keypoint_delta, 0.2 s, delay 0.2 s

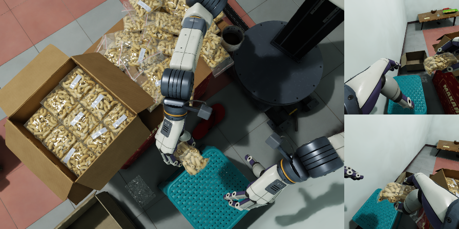R 38 774 50, 43 82 -39, -67 -1 -75, 32, tips 15 18 125, 21 67 125, 4 63 126, -13 59 122, -28 60 109. L 181 755 -12, -36 91 20, 49 0 87, 96, tips 15 14 122, 21 -108 124, 4 -108 124, -13 -109 121, -28 -107 101. Base. Camera 1548, 0 98 21, 100 0 0

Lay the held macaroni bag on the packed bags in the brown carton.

R420470550459502451463500491t500504500i500497499m500499500r500499500l500500500 L501495499500500501500500501t500500500i500500500m500500501r500500500l500500500
